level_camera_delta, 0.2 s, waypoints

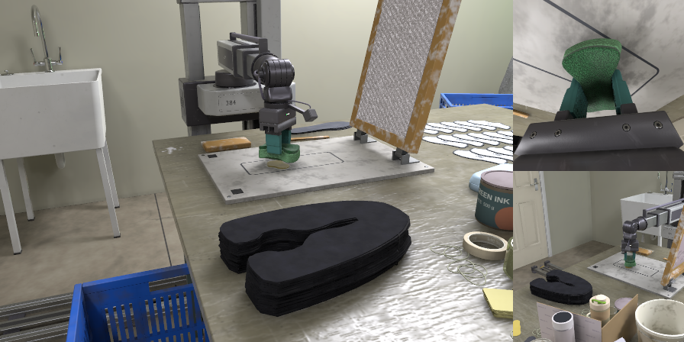R 46 325 1054, 0 100 0, -54 0 -84, 35. Base. Camera 387, -1 35 94, 100 3 0

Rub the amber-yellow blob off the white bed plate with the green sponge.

R497500503500500501498 B500500500
